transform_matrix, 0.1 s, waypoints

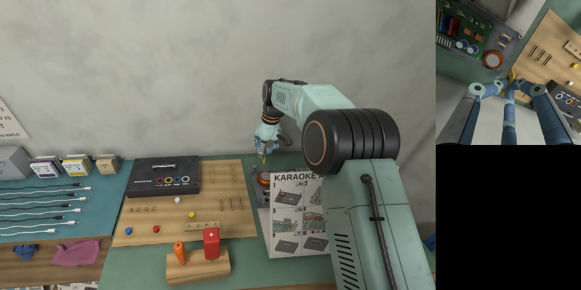R 634 29 215, -1 3 -100, -6 100 3, 0, tips 0 -9 146, 6 5 146, -5 5 146. Base. Camera 55 209 762, 75 -1 -66, -2 -100 0
matrix: -0.998 -0.061 -0.011 0.634 -0.062 0.998 0.030 0.029 0.010 0.030 -0.999 0.215; gripper: 0.000; thumb: 0.000 -0.009 0.146; index: 0.006 0.005 0.146; middle: -0.005 0.005 0.146
base: 0.000 0.000 0.000

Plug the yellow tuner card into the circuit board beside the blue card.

matrix: -0.999 -0.047 -0.010 0.652 -0.047 0.999 -0.001 -0.080 0.010 -0.001 -1.000 0.176; gripper: 0.015; thumb: 0.000 0.010 0.134; index: -0.015 -0.009 0.129; middle: 0.015 -0.009 0.129
base: 0.000 0.001 0.000
